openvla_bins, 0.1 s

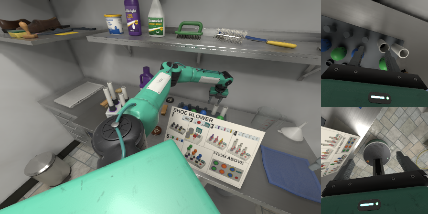R 419 185 244, 0 76 65, 42 58 -69, 110. L 403 -42 850, 6 62 78, 96 17 -21, 55. Base. Head 65 40. Camera 658, 0 -76 -65

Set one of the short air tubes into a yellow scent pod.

128 128 128 128 128 128 255 136 130 129 128 129 130 127 128 128 128 128 128
